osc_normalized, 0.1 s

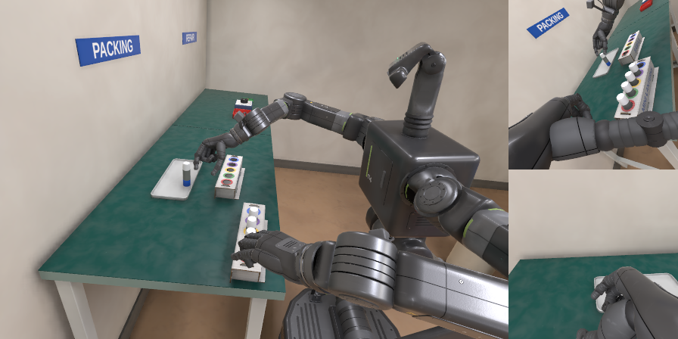R 620 -53 950, 23 54 -81, 93 -36 3, 30, tips 15 15 124, 15 78 126, 6 44 74, -10 40 66, -21 39 59. L 421 360 967, 15 -19 -97, -63 74 -24, 76, tips 116 9 52, 23 -81 105, 4 -84 112, -13 -79 106, -32 -103 103. Base. Camera 479 712 1366, -2 -89 -46, -99 -3 10

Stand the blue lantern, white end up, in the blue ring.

[0.071, -0.122, -0.013, 0.017, -0.004, -0.115, 0.36, 0.000, 0.000, 0.000, 0.000, 0.000, 0.000, 0.000, 0.000, 0.000, 0.000, 0.000, 0.000, 0.000, 0.000, 0.000, 0.000, 0.000, 0.000, 0.000, 0.000, 0.000, -0.60, 0.000, 0.000, 0.000, 0.000, 0.000, 0.000, 0.000, 0.000, 0.000, 0.000, 0.000, 0.000, 0.000, 0.000, 0.000, 0.000, 0.000, 0.000]
